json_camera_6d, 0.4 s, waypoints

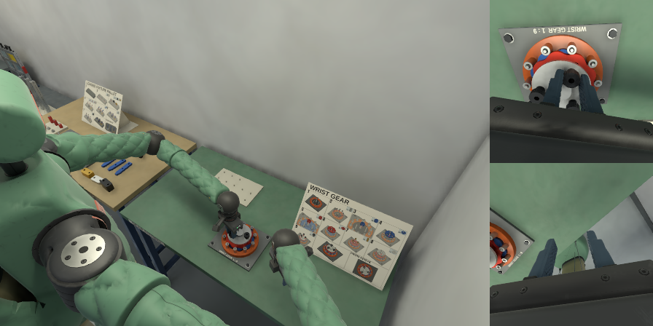R 130 400 1010, 2 74 67, 41 60 -68, 48. L -59 308 1244, 3 74 67, -65 -50 58, 25. Base. Camera 1159, -3 -74 -67
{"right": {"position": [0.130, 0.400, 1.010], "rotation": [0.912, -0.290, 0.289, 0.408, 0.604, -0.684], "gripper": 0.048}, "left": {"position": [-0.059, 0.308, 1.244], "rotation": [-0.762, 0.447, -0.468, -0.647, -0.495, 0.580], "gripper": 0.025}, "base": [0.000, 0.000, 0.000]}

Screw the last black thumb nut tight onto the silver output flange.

{"right": {"position": [0.131, 0.400, 1.010], "rotation": [0.908, -0.300, 0.293, 0.418, 0.597, -0.684], "gripper": 0.048}, "left": {"position": [-0.059, 0.309, 1.245], "rotation": [-0.978, -0.120, 0.168, 0.205, -0.656, 0.726], "gripper": 0.000}, "base": [0.000, 0.000, 0.000]}
